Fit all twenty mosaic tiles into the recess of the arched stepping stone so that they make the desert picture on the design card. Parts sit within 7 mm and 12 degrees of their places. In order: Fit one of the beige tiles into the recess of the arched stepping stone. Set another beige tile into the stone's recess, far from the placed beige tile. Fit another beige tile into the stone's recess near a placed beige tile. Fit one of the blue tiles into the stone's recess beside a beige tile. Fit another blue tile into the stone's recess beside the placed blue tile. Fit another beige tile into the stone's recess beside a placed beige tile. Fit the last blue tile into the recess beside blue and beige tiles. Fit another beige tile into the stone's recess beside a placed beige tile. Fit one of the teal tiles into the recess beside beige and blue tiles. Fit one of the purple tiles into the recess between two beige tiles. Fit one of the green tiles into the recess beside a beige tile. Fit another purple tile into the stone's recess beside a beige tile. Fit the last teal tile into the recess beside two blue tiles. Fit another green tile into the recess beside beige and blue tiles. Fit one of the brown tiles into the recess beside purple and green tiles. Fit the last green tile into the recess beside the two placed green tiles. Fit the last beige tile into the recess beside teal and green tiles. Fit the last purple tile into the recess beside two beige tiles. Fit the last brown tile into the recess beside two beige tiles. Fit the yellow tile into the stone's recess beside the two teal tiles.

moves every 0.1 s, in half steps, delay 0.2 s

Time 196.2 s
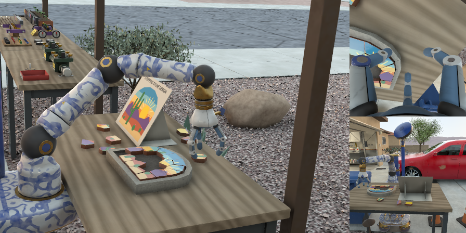C517 R533651639508600499523497403077t500454646i540523646m460523646e451594663

R505502604503524503500
R505502602503524503500
R504504598504524505500
R502504593502522506500
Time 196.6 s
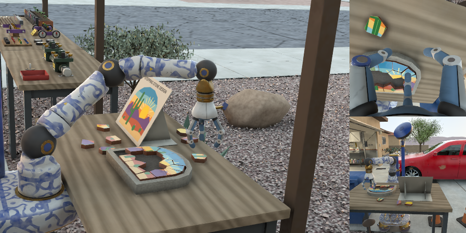C517 R534651662504600499505499400077t500454646i540523646m460523646e451599669

R503508580501518504500
R502516570502516501500
R503534551502512501500
R503548532501508502500e504528522
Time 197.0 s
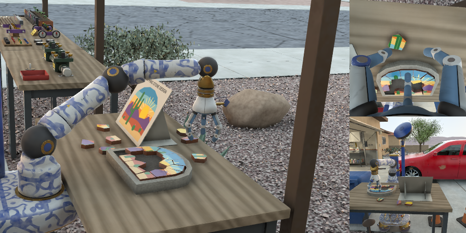C517 R534653679501600499491500400077t500454646i540523646m460523646e454605671

R501548518e498522521
R500540508502502499500e494514516
R501526502
R500512500
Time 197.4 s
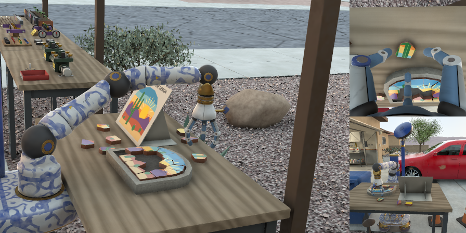C517 R534663684500600500487500401077t500454646i540523646m460523646e454610675

R499504498
hold
R500500500
hold
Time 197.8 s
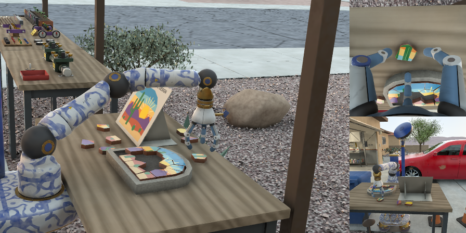C517 R534665684500600500487500401077t500454646i540523646m460523646e454610676

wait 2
R498510501t500505500i496498500m504497500
R498522501500498500500
R496534501t500505500i496498500m504497500
R496540501500498500500t500505500i496498500m504498500
R496538501500498500500t500505500i496498500m504498500
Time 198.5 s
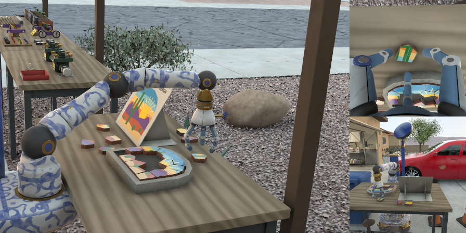C517 R534668685500600500488500401069t500458646i537522647m463521646e453611677

R498530501t500505500i496498500m504498500
R500520500t500505500i496498500m504498500
R500510500t500505500i496497500m504498500
Rt500504500i496497500m504498500
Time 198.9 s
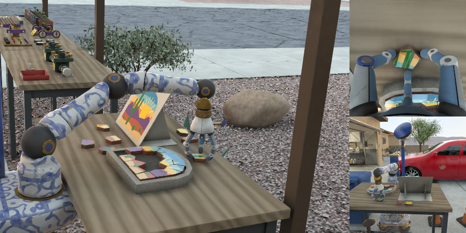C517 R533675685500600500489500401059t500464646i533519647m467519646e452613679

Rt500505500i496497500m504498500
R500500500t500505500i496498500m504498500
Rt500499500i496498500m500499500
Rt500503499i495497499m505497499
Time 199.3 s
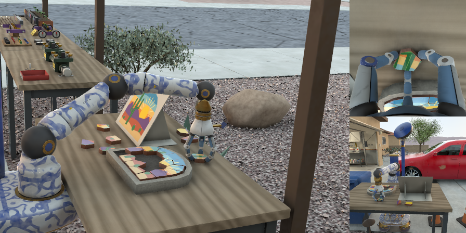C517 R533676685500600500489501401049t500470647i529516647m471517647e452613679

Rt500510496i487493495m513492495
Rt500518494i480489491m522488491
Rt500518493i479488490m522487490
hold
R500496500
R500490500t500516494
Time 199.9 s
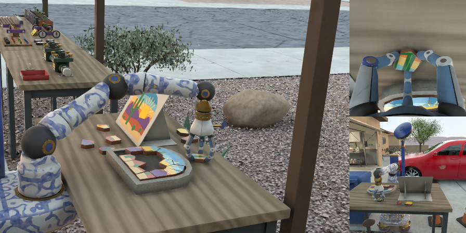C517 R533676685500600500489500401045t500471646i527515646m472516646e452613679

R500476500
R498464499500498500500
R495454497500492500500
R493452498500486500500
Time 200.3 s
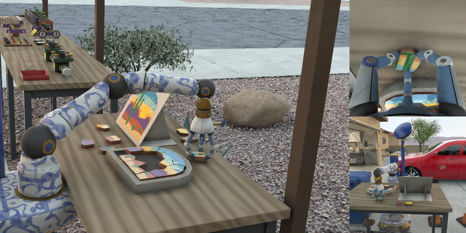C517 R533672685500600500489500401045t500471646i527515646m472516646e452611678

R491458496500480500500
R488466495502474499500
R486474493502468499500e484482502
R483480492502464499500
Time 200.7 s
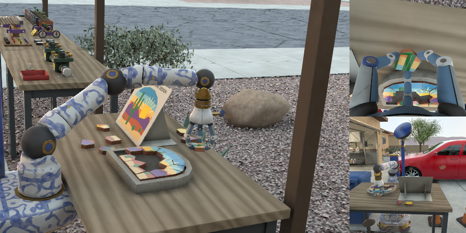C517 R532663684501600501503501400045t500471646i527515646m472516646e450606676

R482486495500462500500
R481490493500460500500
R481494493500460500500
R481494493501462498500
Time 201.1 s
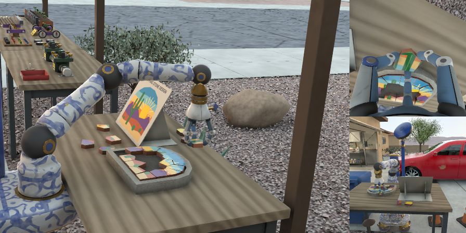C517 R528660683501600502531502405045t500471646i527515646m472516646e446602677

R481496493501462498500
R481498493501462498500
R483500492499460498500
R483498492500460500500
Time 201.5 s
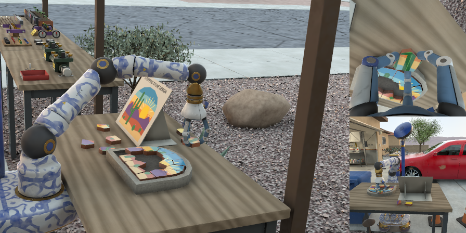C517 R524660681502600503559502419045t500471646i527515646m472516646e442597676

R481498493500462500500e482484496
R481500493501462498500e481484497
R481498493501462498500
R481498493499460498500
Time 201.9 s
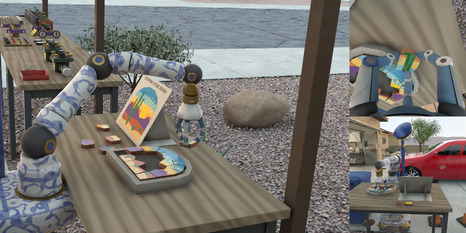C517 R521660680502600504577501436045t500471646i527515646m472516646e438593675

R483498492499460498500m523488490
R483500492499462498500
R481500493499462498500
R481498493499462498500
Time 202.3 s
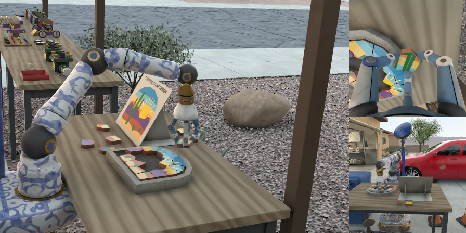C517 R517660678503600505592499461045t500471646i527515646m473516646e434589672

R482498495501460498500
R481500493501460498500
R481498493499462496500e482482488
R481498493499462496500e482484488
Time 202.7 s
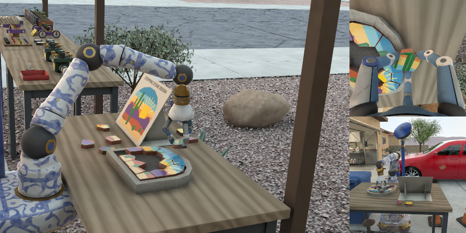C517 R513660677504600507599497489045t500471646i527515646m473516646e431584669

R484498494499462496500e484482486
R483500492499462498500e485482481
R481500493499462498500e487482481
R481498493499462498500e484484479
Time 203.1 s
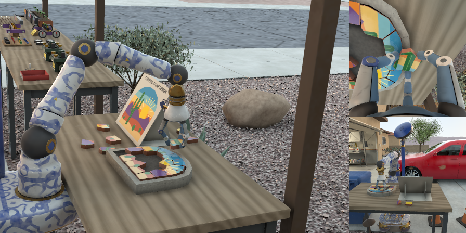C517 R509660675505600507598494517045t500471646i527515646m473516646e427580666

R481498493499460496500e484484479
R483500492501460496500e485484477
R483498492501460496500
R481498493499462496500
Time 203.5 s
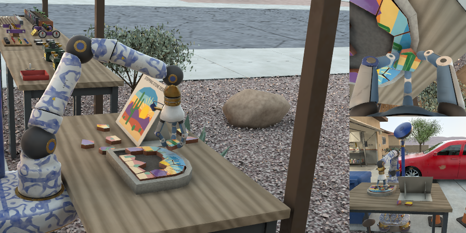C517 R506660674506599508589491544045t500471646i527515646m473516646e424577661

R481500493499462496500
R481500493499462496500
R483498492499462496500
R481498493499462496500
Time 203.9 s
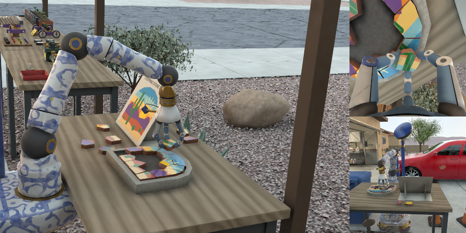C517 R502660672506599510573489567045t500471646i527515646m473516646e421574656

R481500493499460496500
R483500492499460496500
R483498492499462496500
R481498493498462494500
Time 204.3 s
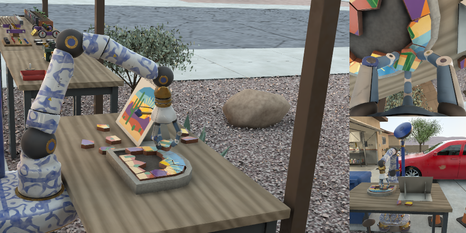C517 R498660670507599511550487586045t500471646i527515646m473516646e418571650

R481500493498462494500
R481500493499462496500
R484500494499462496500i479489491m522487490
R481500493498460494500
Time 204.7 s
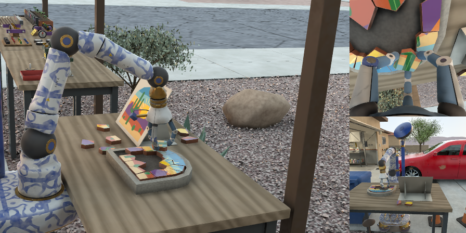C517 R495660669507599512524487596045t500471646i527515646m473516646e416569645

R481500493498462494500
R483502492498464494500
R484504494496466495500
R486506495497470497500
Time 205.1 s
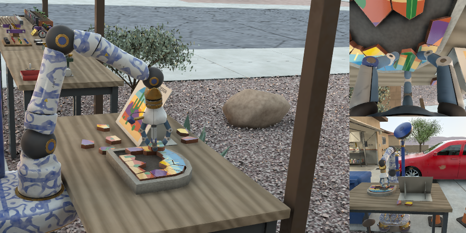C517 R491660667508599513496487599045t500471646i527515646m473516646e413567640

R490506494499476498500
R493508498499484498500
R496506499499490498500
R498504501
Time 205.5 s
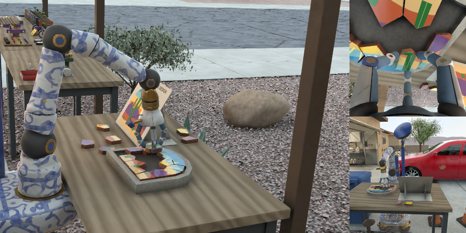C517 R489662666508599513478489597045t500471646i527515646m473516646e412567638

R499502498
hold
hold
hold
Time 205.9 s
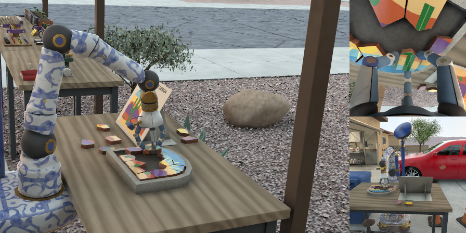C517 R488662666509599513476489597045t500471646i527515646m473516646e412567638

hold
R500502500
R501504498
R501506498
R501506498
R500512500
R500516500
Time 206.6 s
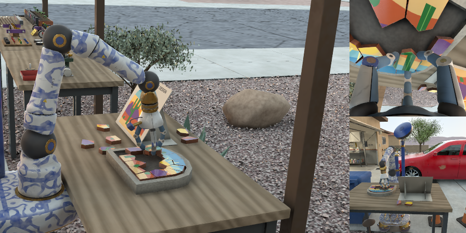C517 R489663666509599513476489597045t500471646i527515646m473516646e412567638

R500516500
R499512498501500498500
R500506500
hold
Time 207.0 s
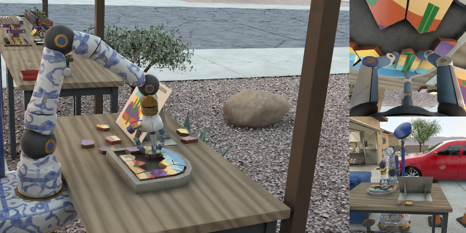C517 R489667666509599513476489597045t500471646i527515646m473516646e413567639

R503500503
R505500503
Re502502514
R502500501
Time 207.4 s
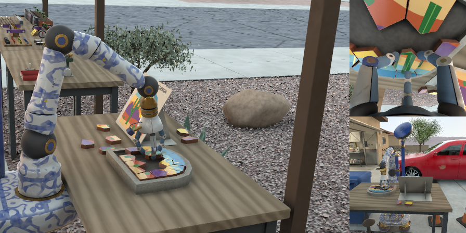C517 R489667666510599514476489596045t500471646i527515646m473516646e414567640

hold
hold
R500498500
hold
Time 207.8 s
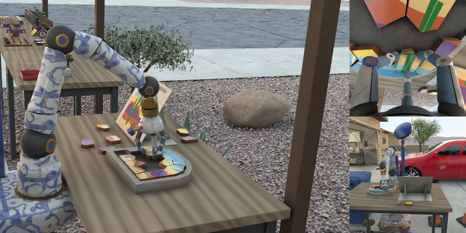C517 R490667667510599514476489596045t500471646i527515646m473516646e414568642

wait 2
Rt500508498i489494497m512493496
R500498500t500501500i499500500m501500500
Rt500499500i501500500m499500500
Rt500499500i501501500m499501500
R500496500t500498500i501501500m499501500
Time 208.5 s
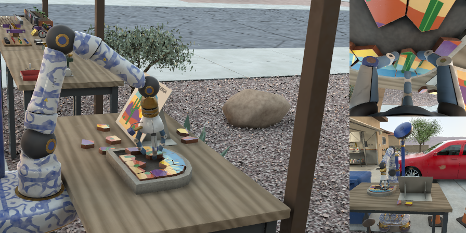C517 R490667667510599514476489596048t500470647i528516647m471517647e413568641

R500492500t500498500i502501500m498501500
R500482500t500491500i507504500m493504500
R498476501t500486500i511507500m489506500
R490476509499500502500t500486500i511507500m489506500
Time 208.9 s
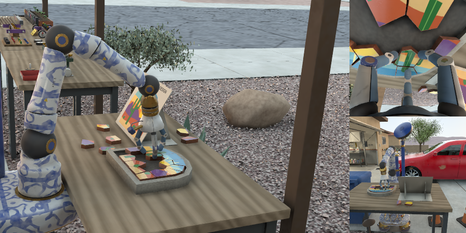C517 R490665667510599514476489596060t500463647i533519647m467520647e413567641

R481480520t500491500
R466488534497498503500
R450494545496498501500t500498500
R439498558495496504500
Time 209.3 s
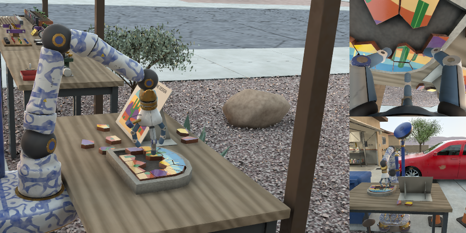C517 R485661671508599513476490596080t500452647i541524647m458524647e410566638

R430498571495496504500
R430500579493496504500
R432500585493496504500
R435500590495496505500
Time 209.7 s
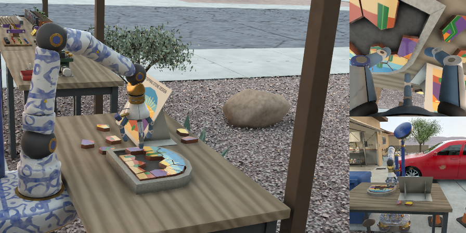C517 R471661684506599508474494596082t500451647i542524647m458524647e407566636

R438500591495496505500
R440500591495496505500
R443500588495496505500
R449502578495498505500
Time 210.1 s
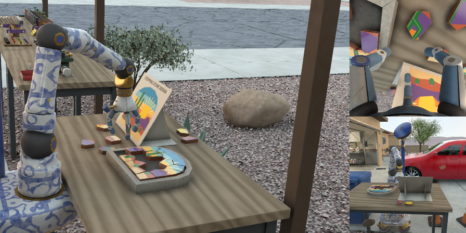C517 R458661703503600504471497596082t500451647i542524647m458524647e406567645

R456504568497498503500
R470512550499498502500
R480516532499498502500e492512531
R490514515
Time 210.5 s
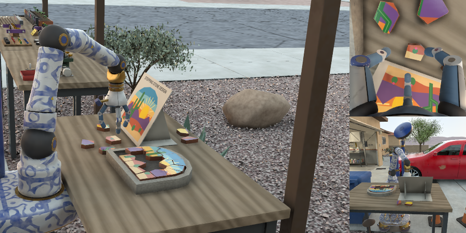C517 R448663718500600500469500595082t500451647i542524647m458524647e405570655

R495508505
R500504500
hold
hold
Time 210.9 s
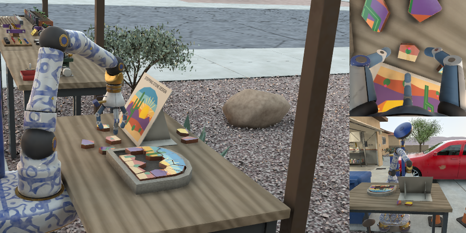C517 R447664719500600500469500595082t500451647i542524647m458524647e404571657

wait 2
R500510500t500505500i496497500m504497500
R499522498
R498534499502500499500t500505500i496497500m504498500
R498540499t500505500i495498500m505498500
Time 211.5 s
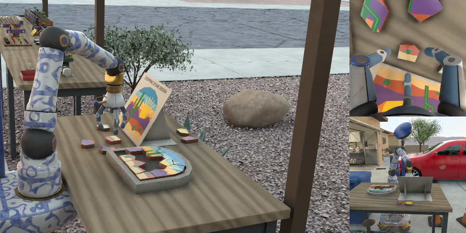C517 R447666719500600500469500595077t500453647i540523647m459523647e404571658

R498538499t500505500i495498500m505498500
R500530500t500505500i495498500m505497500
R500520500t500505500i495497500m504497500
R500510500t500505500i495497500m505497500
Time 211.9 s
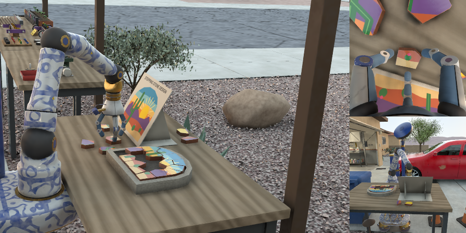C517 R446674719500600501469499595065t500460647i535521647m465521647e405573661

Rt500505500i495497500m505497500
R500500500t500505500i495497500m505497500
R500500500t500501500i499499500m501499500
Rt500507498i491494497m509495497
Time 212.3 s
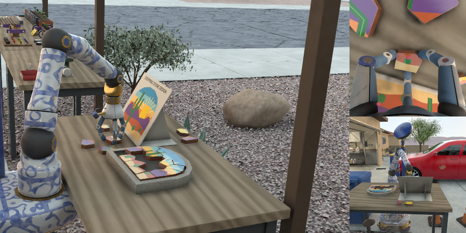C517 R446676719500600501469499595054t500465647i530518647m470517647e405573661

R500500500500502500500t500514495i483490493m518490493
Rt500519493i477486489m523487489
Ri477487490m522488491
Rt500517494m522488491
hold
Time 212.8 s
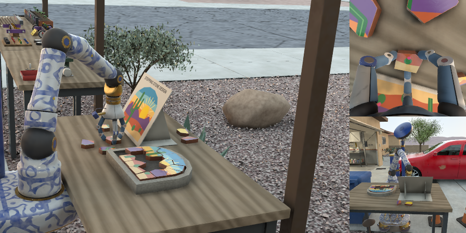C517 R446676719500600501470499595050t500467646i529517646m471516646e405573662

R500496500
R500490500
R499476498
R499464498
R501454496500508500500
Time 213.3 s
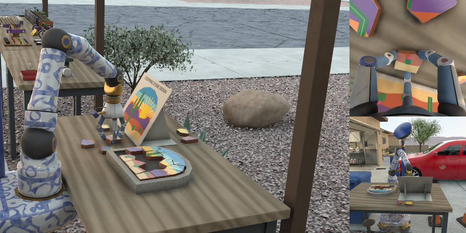C517 R446674719500600501470499595050t500467646i529517646m471516646e405572660

R502450493500516500500
R503456489500522500500
R504466484500526500500
R505474482500532500500
